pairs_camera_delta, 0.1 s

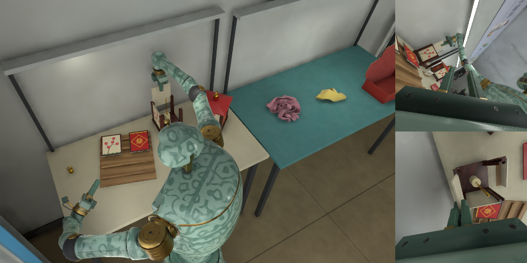R -211 -246 1755, -3 65 76, 47 68 -56, 3. L -465 237 1417, 46 -86 23, 37 -5 -93, 30. Base. Camera 1445, 3 -64 -77

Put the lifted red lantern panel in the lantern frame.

R: position x=-2 y=+29 z=+35 rotation rx=+0.1 ry=-0.3 rz=-0.4 grip=-3 | L: rotation rx=-0.1 ry=+0.0 rz=+0.0 | base forward=+0 left=+0 turn_left=+0.0
